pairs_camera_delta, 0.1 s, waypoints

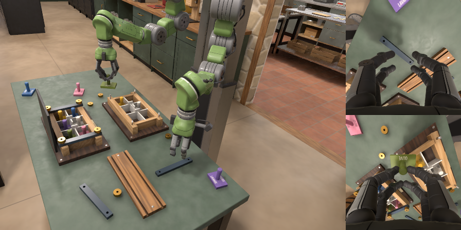R -311 -182 1157, -9 82 56, 100 7 6, 13, tips 19 -14 146, 18 14 146, -18 6 144, -18 -6 145. L 28 123 870, -10 82 56, -28 52 -81, 36, tips 19 26 147, 18 -26 147, -18 -26 146, -18 26 146. Base. Camera 697, 9 -83 -55

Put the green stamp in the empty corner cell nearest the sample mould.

R: position x=+29 y=+23 z=-22 rotation rx=-1.5 ry=+10.3 rz=+6.5 grip=-13 thumb thumb_x=+0 thumb_y=+7 thumb_z=-2 index index_x=+0 index_y=-11 index_z=-4 middle middle_x=+0 middle_y=-6 middle_z=-3 ring ring_x=+0 ring_y=+6 ring_z=-3 | L: position x=+37 y=+15 z=-5 rotation rx=+0.7 ry=-9.1 rz=-6.4 thumb thumb_x=+0 thumb_y=+1 thumb_z=+0 index index_x=+0 index_y=+0 index_z=+0 middle middle_x=+0 middle_y=+0 middle_z=+0 ring ring_x=+0 ring_y=-1 ring_z=+0 | base forward=+0 left=+0 turn_left=+0.0
